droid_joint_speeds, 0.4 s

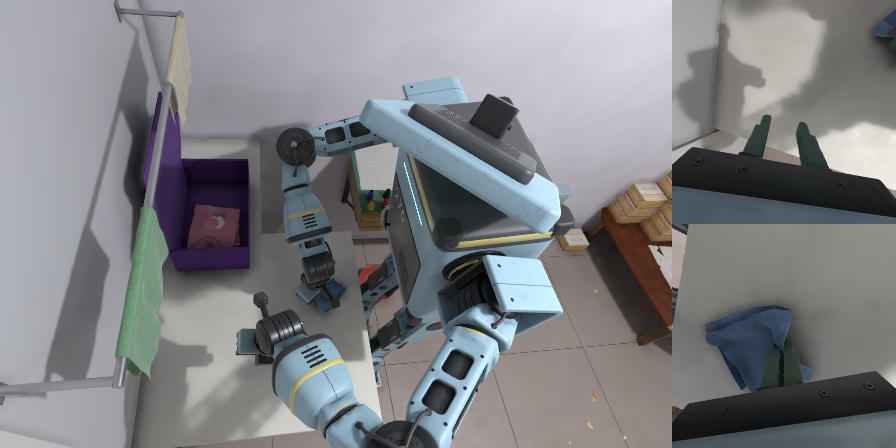R joints 85 2 -121 98 -107 64 -29, 277 22 23, -4 -3 -100, 73 68 -5, 3. L joints 111 50 -120 115 -102 55 -22, 449 218 200, 26 -15 -95, -97 0 -26, 36. Torso joints 513. Base. Camera 419 498 1139, -18 -54 -82, -98 12 13

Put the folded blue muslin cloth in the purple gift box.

[0.12, 0.10, 0.05, 0.30, -0.09, 0.04, 0.19, 0.95, 0.00, 0.00, 0.00, 0.00, 0.00, 0.00, 0.00, 0.67, 0.000, 0.000, 0.000, 0.000]
